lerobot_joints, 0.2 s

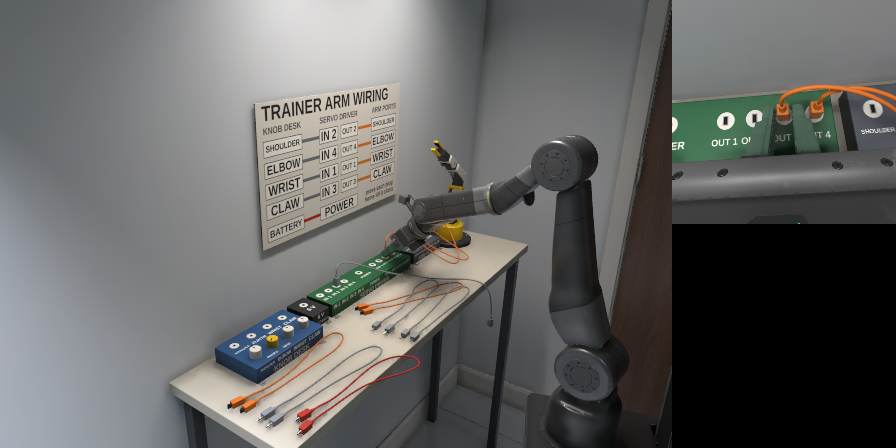R joints 24 22 88 11 25 -14, 577 -286 877, 67 -22 -71, -31 -95 -1, 17. Torso joints 221. Base. Camera 247 1079 1463, 32 -89 -34, -94 -33 -1
{"j1.pos": 24.4, "j2.pos": 22.1, "j3.pos": 88.2, "j4.pos": 10.6, "j5.pos": 25.2, "j6.pos": -13.7, "grip.pos": 15, "t1.pos": 220.5, "forward.pos": 0.0, "left.pos": 0.0, "turn_left.pos": 0.0}

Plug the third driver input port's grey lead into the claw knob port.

{"j1.pos": 24.4, "j2.pos": 22.1, "j3.pos": 88.3, "j4.pos": 10.6, "j5.pos": 25.2, "j6.pos": -13.7, "grip.pos": 23, "t1.pos": 220.5, "forward.pos": -0.1, "left.pos": 0.0, "turn_left.pos": 0.0}
